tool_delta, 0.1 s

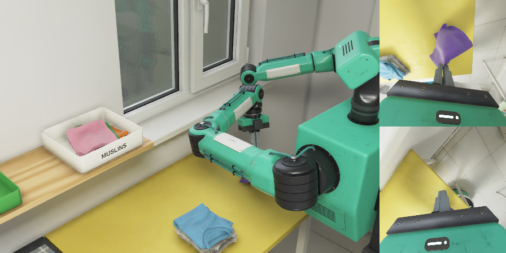R 235 951 1739, -1 100 0, 98 1 21, 0. L 251 961 1542, 9 95 -30, 94 2 34, 4. Base. Camera 1907, 0 49 87, 100 0 0

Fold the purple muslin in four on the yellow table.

R500500500500500500501 L496498489504493507502 B500500500
